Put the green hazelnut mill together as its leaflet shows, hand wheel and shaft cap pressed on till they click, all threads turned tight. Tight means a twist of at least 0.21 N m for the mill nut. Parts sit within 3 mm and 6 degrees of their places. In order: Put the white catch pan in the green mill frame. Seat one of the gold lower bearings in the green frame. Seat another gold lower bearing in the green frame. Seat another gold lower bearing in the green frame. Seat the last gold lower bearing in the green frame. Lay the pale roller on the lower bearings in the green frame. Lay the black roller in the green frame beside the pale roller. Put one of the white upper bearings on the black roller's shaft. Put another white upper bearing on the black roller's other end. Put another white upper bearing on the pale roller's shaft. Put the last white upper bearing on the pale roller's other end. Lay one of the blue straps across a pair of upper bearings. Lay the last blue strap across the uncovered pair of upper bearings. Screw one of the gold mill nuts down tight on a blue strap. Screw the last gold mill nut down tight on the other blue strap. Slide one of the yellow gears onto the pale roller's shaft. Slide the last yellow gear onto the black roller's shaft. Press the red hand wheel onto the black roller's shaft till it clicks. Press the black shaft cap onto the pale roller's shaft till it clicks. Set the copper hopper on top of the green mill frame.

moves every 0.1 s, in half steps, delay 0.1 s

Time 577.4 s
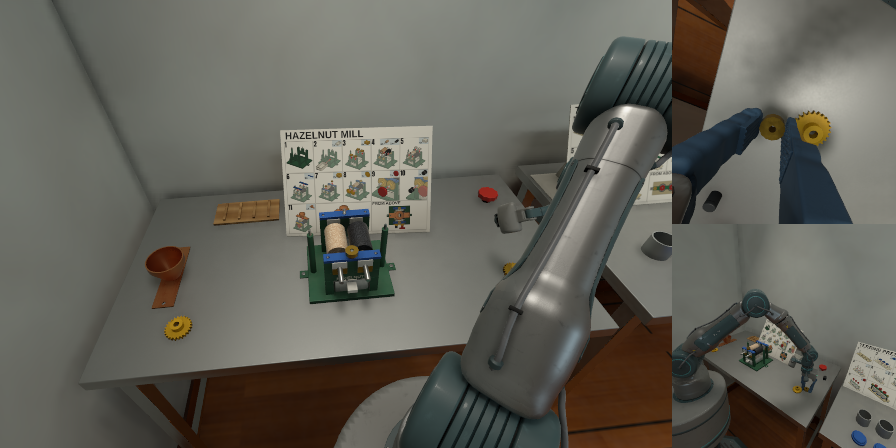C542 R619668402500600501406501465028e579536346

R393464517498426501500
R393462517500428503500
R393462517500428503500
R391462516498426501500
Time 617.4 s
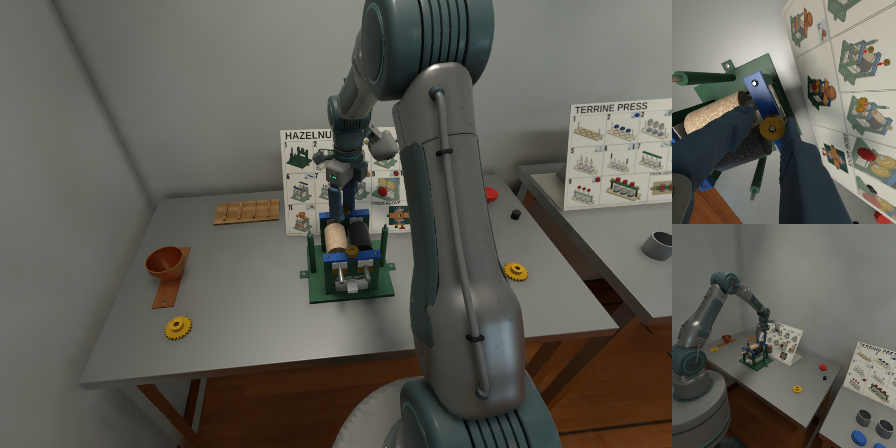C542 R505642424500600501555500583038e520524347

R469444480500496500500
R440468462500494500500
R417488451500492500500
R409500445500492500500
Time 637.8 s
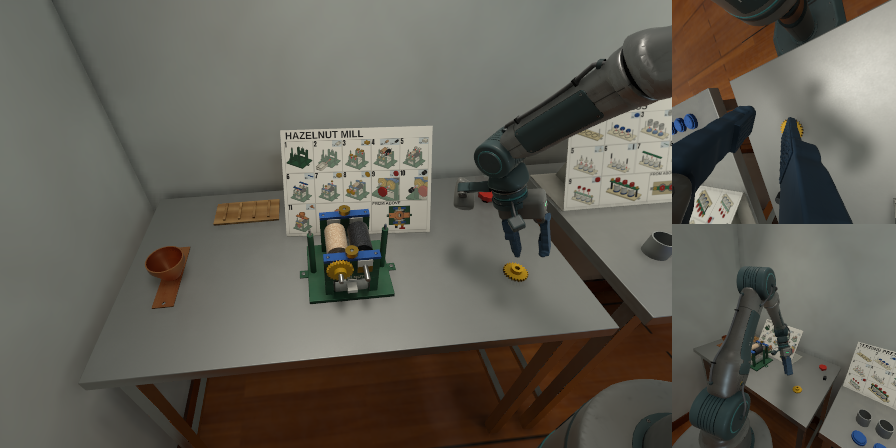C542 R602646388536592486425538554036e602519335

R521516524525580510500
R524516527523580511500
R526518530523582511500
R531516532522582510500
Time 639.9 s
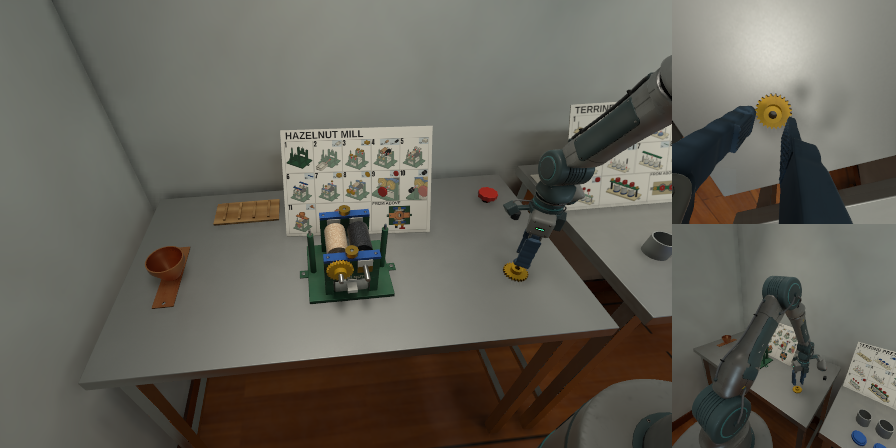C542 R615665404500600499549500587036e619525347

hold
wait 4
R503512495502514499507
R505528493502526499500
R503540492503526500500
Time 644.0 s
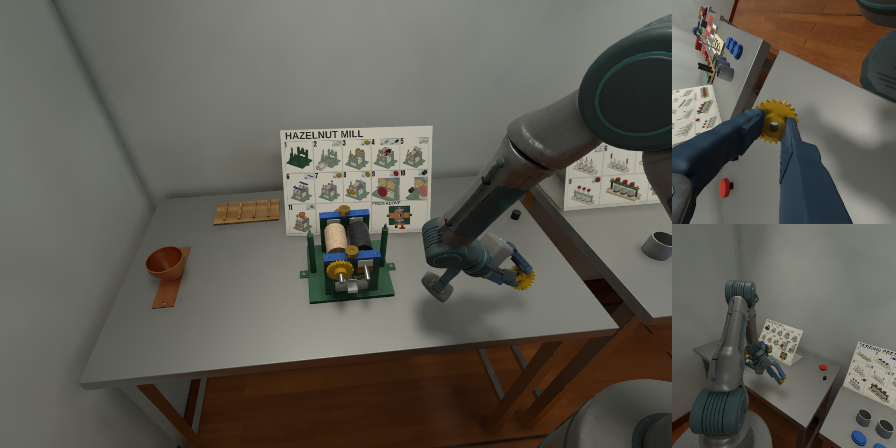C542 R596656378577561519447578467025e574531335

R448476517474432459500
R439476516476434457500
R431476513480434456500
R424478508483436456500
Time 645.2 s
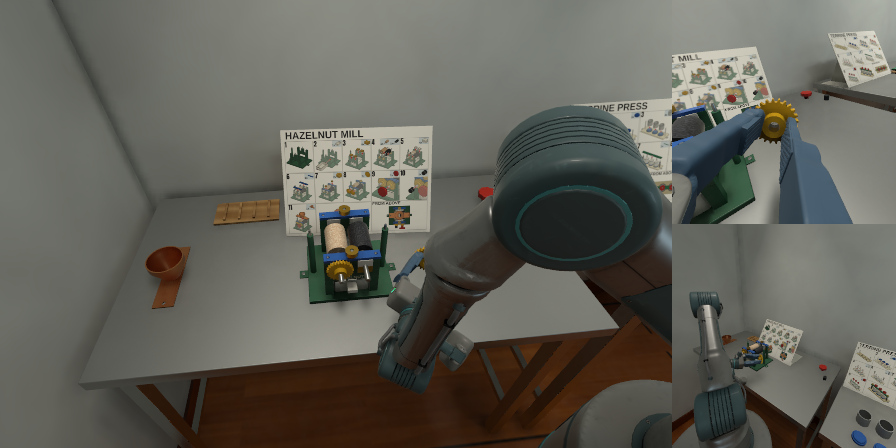C542 R543644378529512595589533469025e543546307

R400516450508452458500
R404522451510454460500
R423520470508464469500
R453514498505478482500
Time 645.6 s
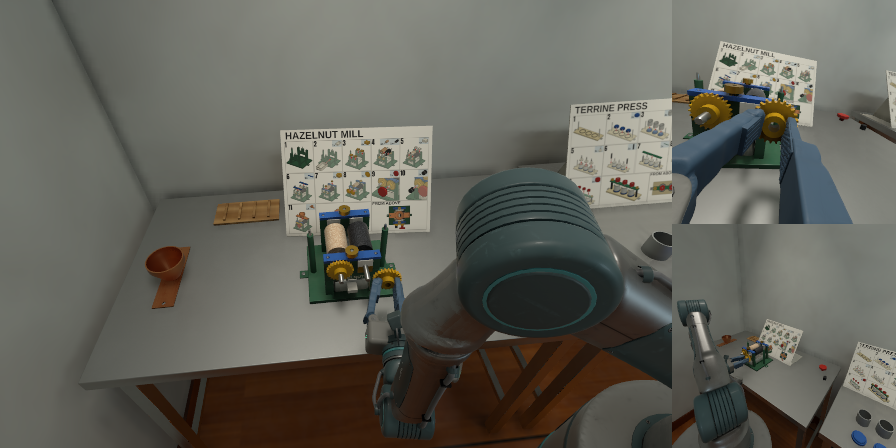C542 R525648369501502600600508499025e537553300

R481506514
R498502513
hold
R503496497500500500500
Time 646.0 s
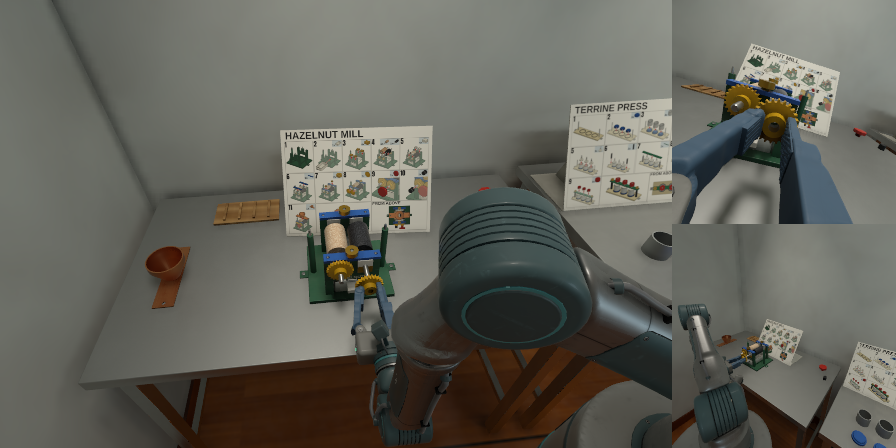C542 R518650369491500600600500509025e535557302

hold
hold
hold
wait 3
R502500506499502493500
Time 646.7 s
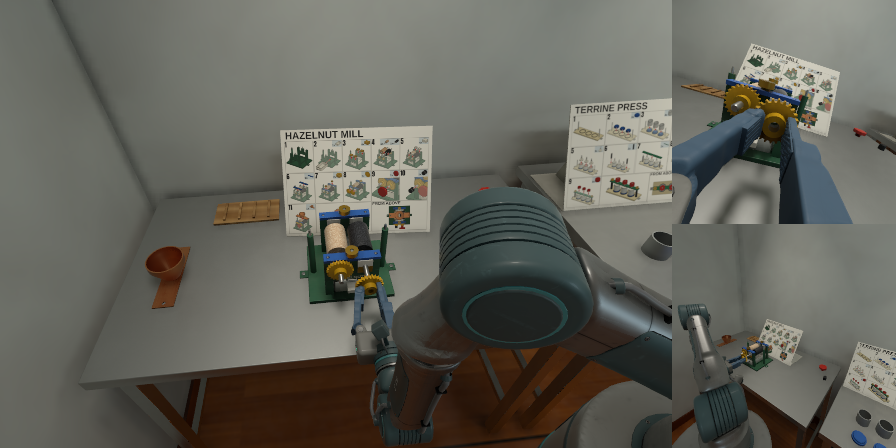C542 R518650369491500600600500509025e535556301

R501502513497504487500
R502500514496502490500
R501498510499500496500
R502498509
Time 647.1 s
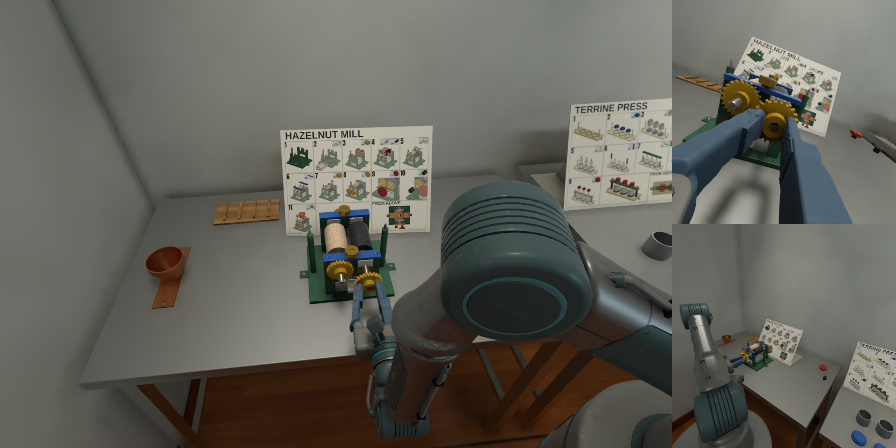C542 R518651372492502600599493508025e536556303

R502498509
R501498507
hold
hold
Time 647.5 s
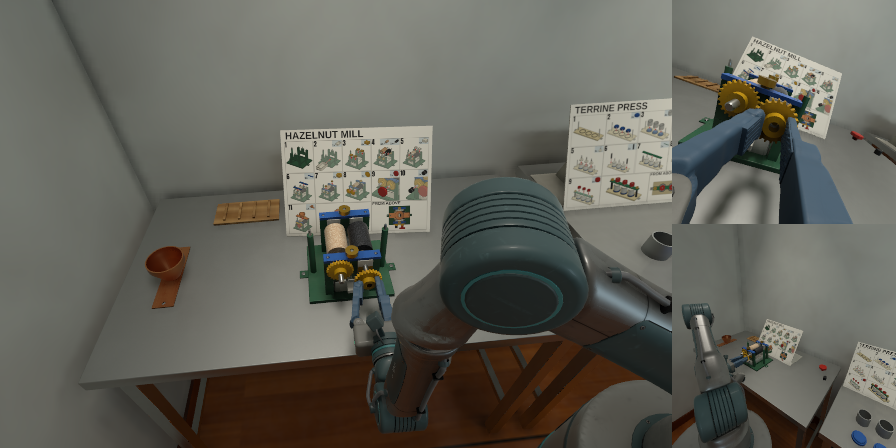C542 R518651373492502600599493508025e536556305

hold
R501498510
R500498524
R499498533
R500498527
R500498521
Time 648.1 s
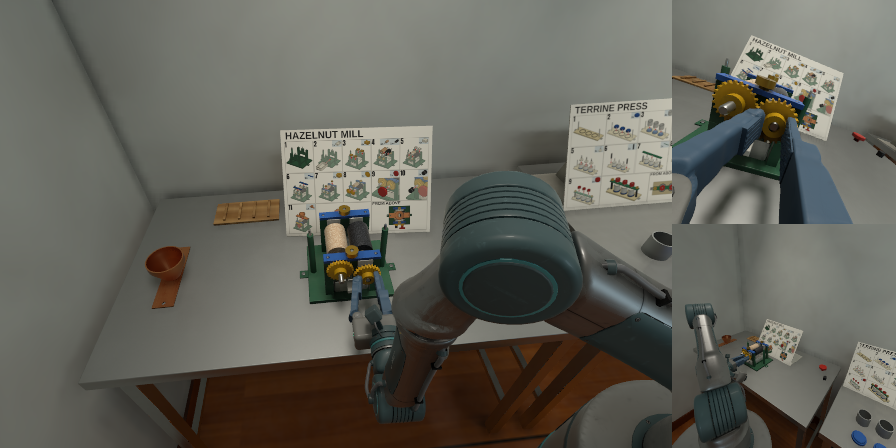C542 R517651378492502600599493508025e537556309

R500498516
R499498511
R501498507
R501498504
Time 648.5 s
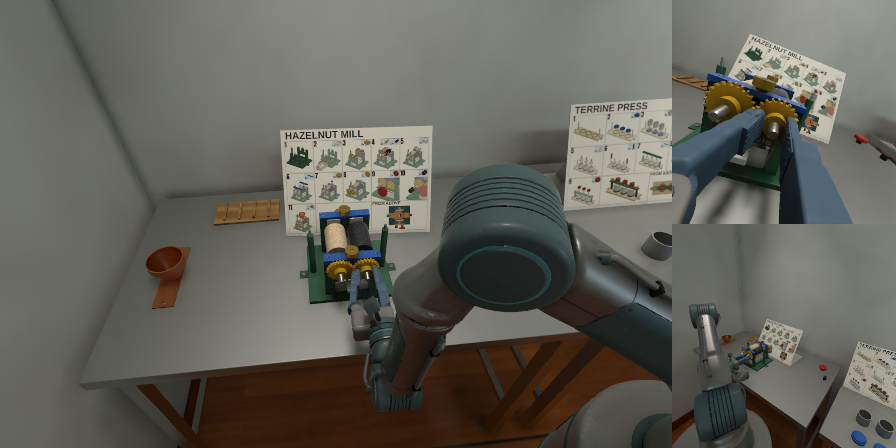C542 R517651382492502600599493508025e538557311

hold
hold
R501498504500500500510
hold
hold
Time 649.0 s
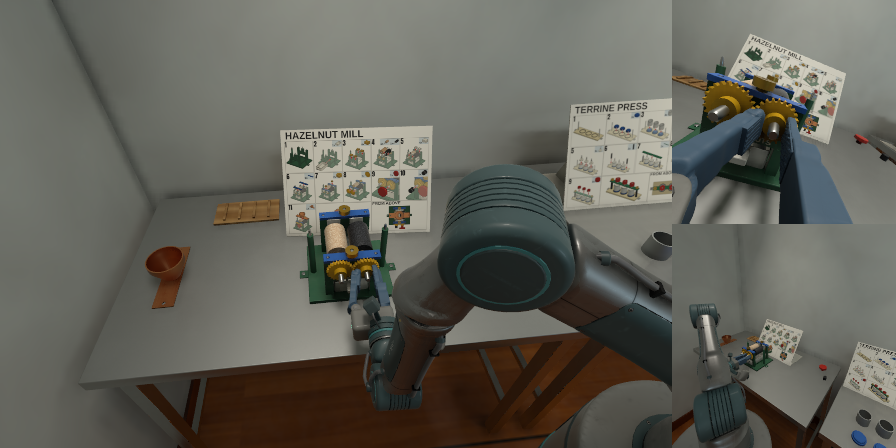C542 R517651382492502600599493508027e538557311

R501498504
R503498503
R506498500
R509496498
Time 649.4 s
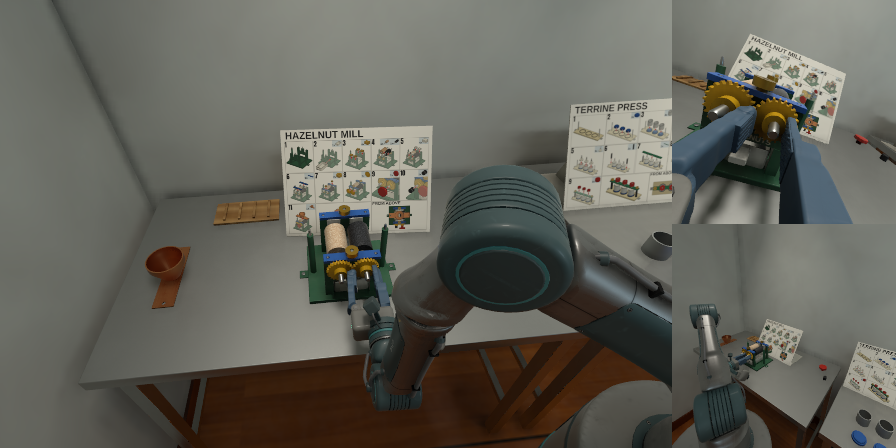C542 R517651382492502600599493508035e538557311

R507496499
hold
hold
hold
R505496469
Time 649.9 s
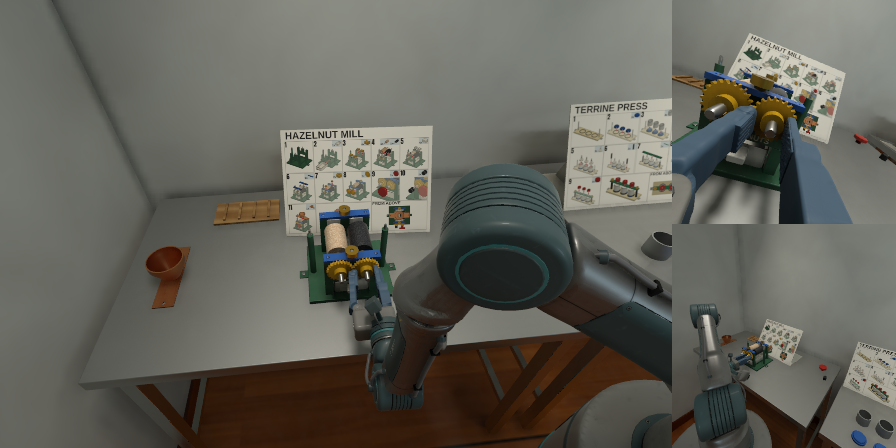C542 R518651382492502600599493508035e538557311

R509490444498500501500
R515464450497502503500
R525436483492508507500
R545426524486514512500
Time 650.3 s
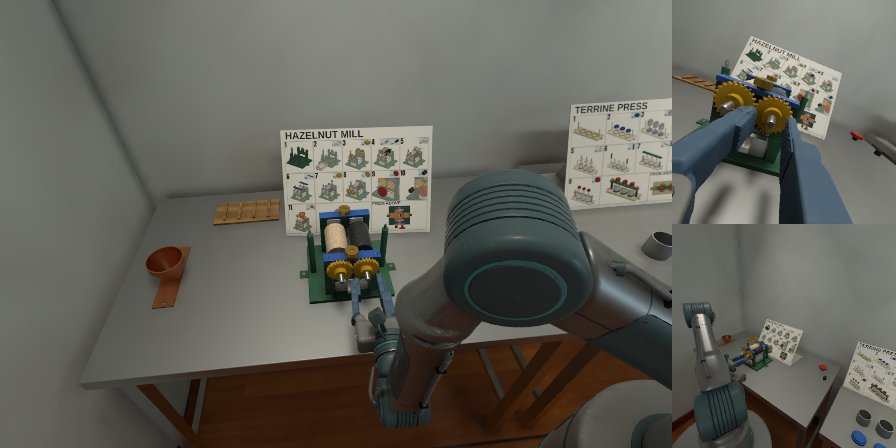C542 R519648374493503600599493508035e538553305

R561432551480520517500
R572448564476524521500
R575466567476524524500
R579490569474526525500
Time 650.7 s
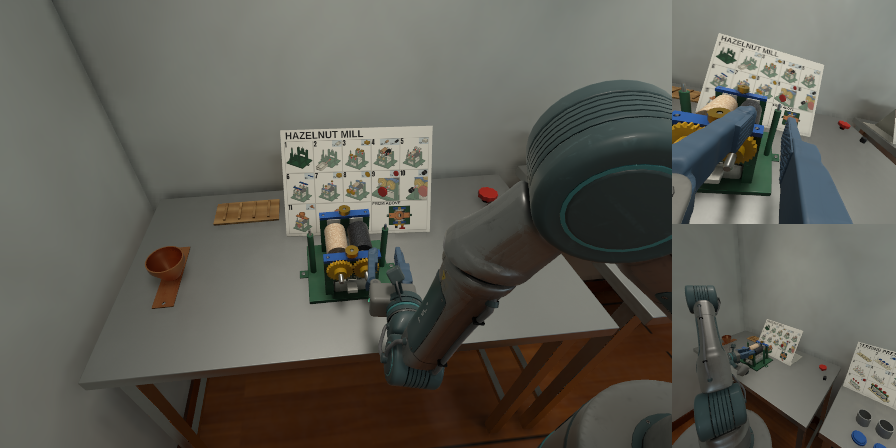C542 R530635383504516599600505495035e553535308

R582510572473528524500
R583520573471528525500
R584524575471528525500
R585524572471528525500
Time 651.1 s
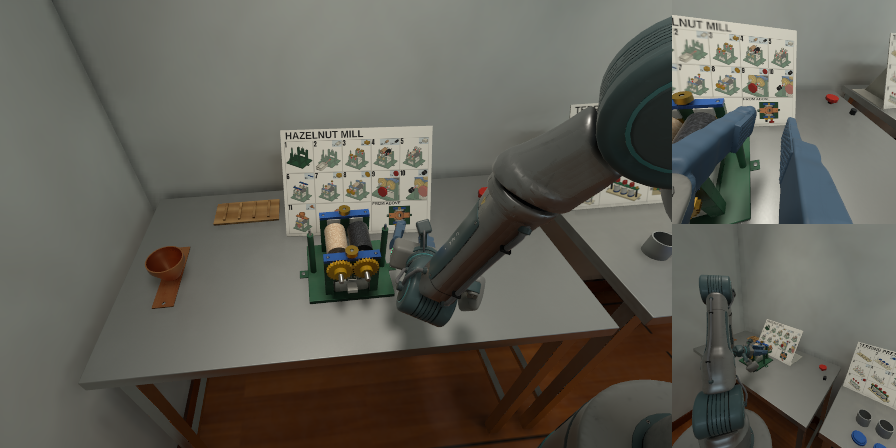C542 R547637398518537591595519473035e567526318

R585526572471528525500
R583524571470526526500
R582524572470526526500
R582524572471528525500
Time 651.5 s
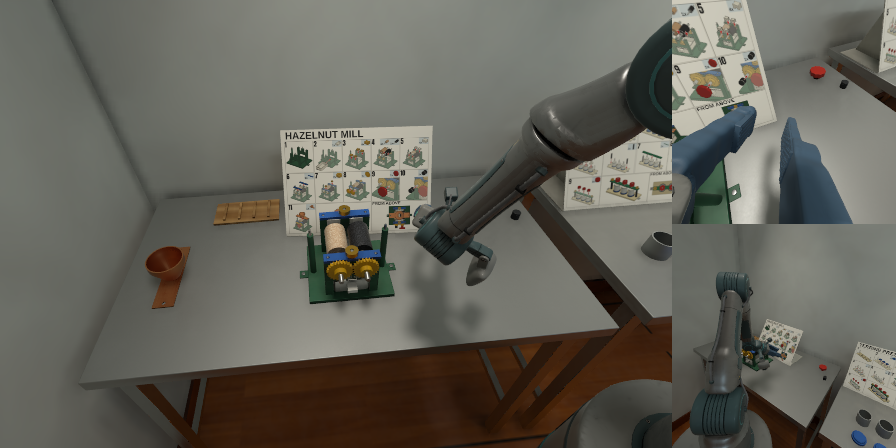C542 R566643416527562574581527448035e583523331

R582526572471528525500
R581526570473528527500
R582524569473528527500
R579522569471528525500
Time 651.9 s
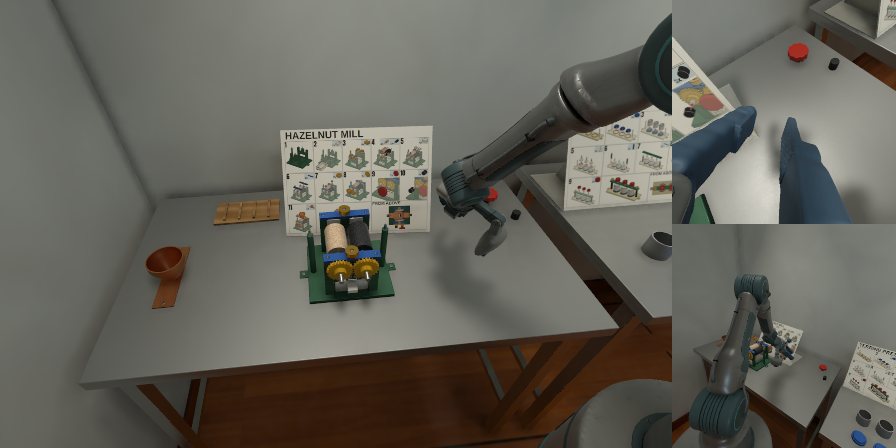C542 R580648430528578556565528429035e592525339

R579522569470526526500
R579524569470526526500
R576524569473526527500
R574524568473528527500
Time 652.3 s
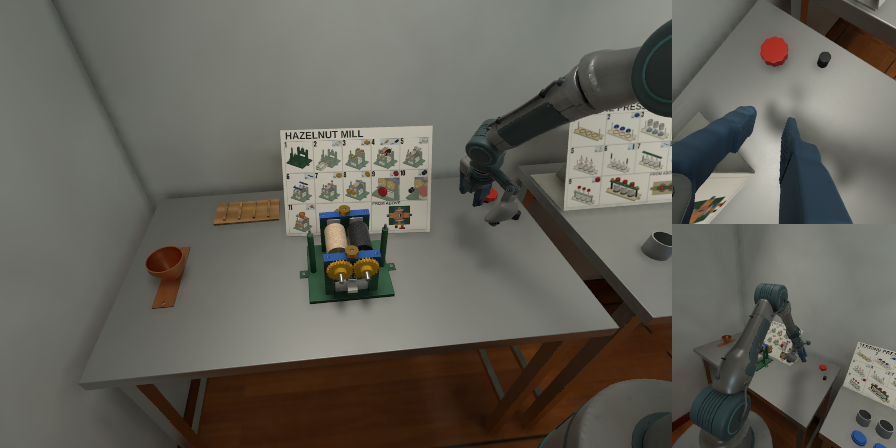C542 R597653445522592533545521413035e603533353

R574522568473528527500
R574520568473526527500
R567520564476524524500
R548524546483516517500
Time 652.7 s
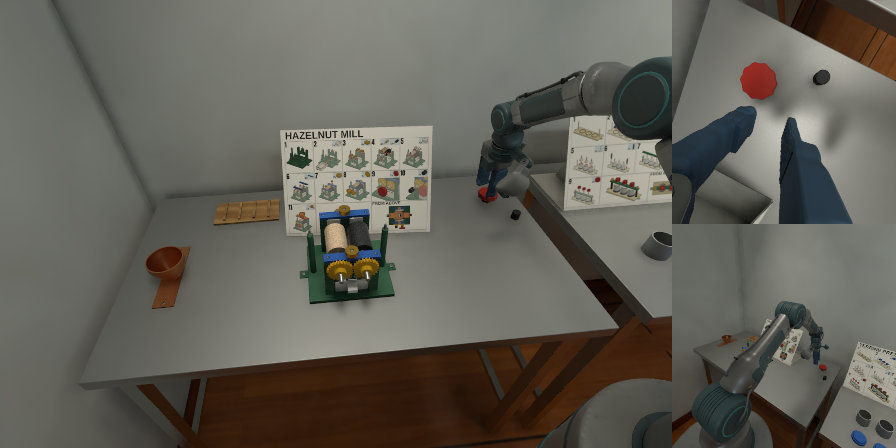C542 R613659460508599509523507403035e615552369

R524526524492510509500
R507514508
R500502500
R500496497502500499500
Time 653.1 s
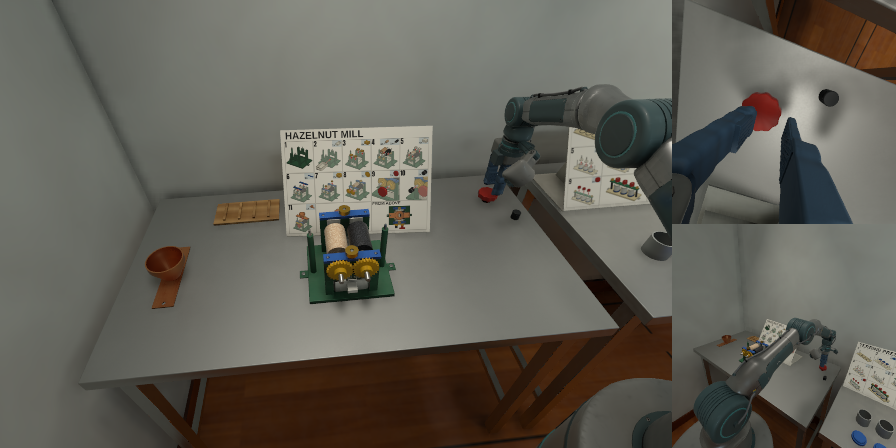C542 R619664467500600500514500401035e621567377

hold
hold
R499498498
hold
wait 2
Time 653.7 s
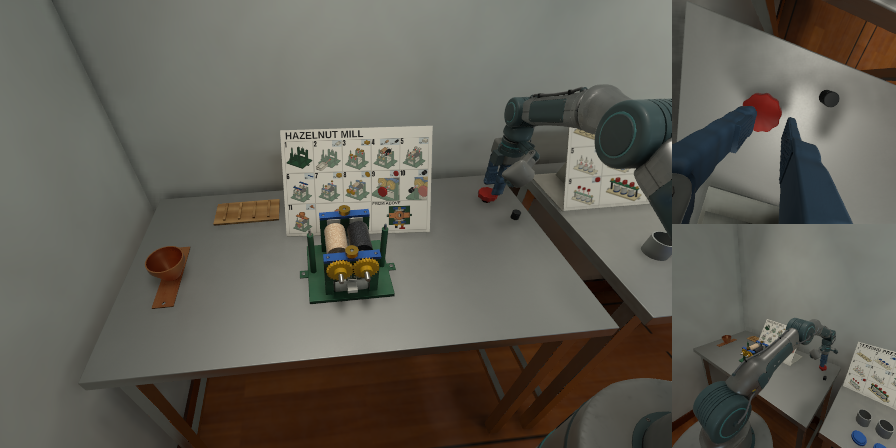C542 R619664467500600500514500401035e621567377

hold
R500498497500500500538
hold
hold
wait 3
